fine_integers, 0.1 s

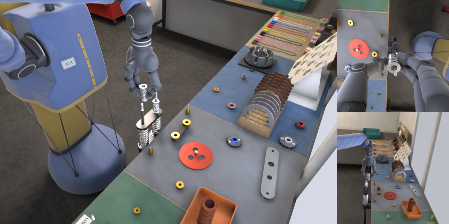R 655 -120 234, 1 0 -100, -100 2 -1, 17, tips 0 -21 176, 15 18 178, -15 18 178. Base. Camera 1088 -664 782, -38 63 -68, 84 54 3
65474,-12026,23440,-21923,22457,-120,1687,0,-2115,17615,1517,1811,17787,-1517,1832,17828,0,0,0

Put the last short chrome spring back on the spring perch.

64142,-11259,22001,-21957,22500,14,210,0,-1092,17233,1517,1080,17509,-1517,915,17516,0,1,2
